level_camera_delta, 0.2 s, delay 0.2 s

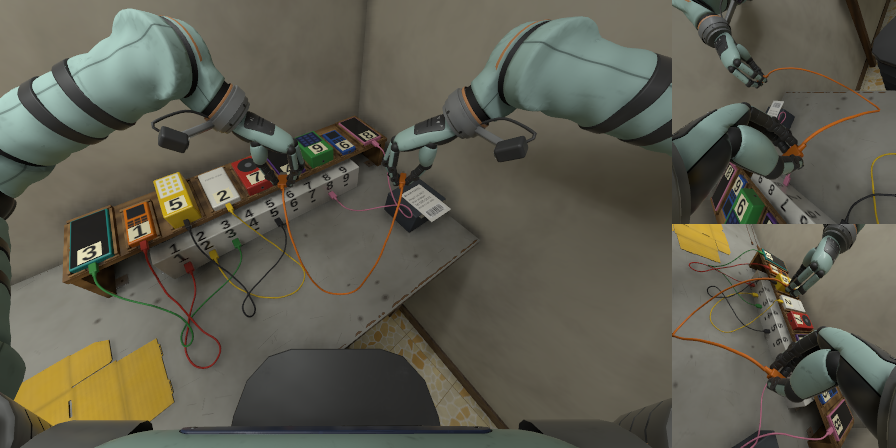R 116 271 296, 0 100 0, -95 0 31, 6, tips 13 29 104, 20 47 106, 5 48 105. L -93 271 295, 0 100 0, -100 0 -9, 11, tips 13 -25 105, 20 -49 106, 6 -49 105. Base. Head 0 48. Camera 536, 0 81 59, 100 0 0

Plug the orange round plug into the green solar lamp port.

R499500500500500500494t502518493i498490496m500492496 L499500500500500500489t501478492i498511496m499511495 B506489447
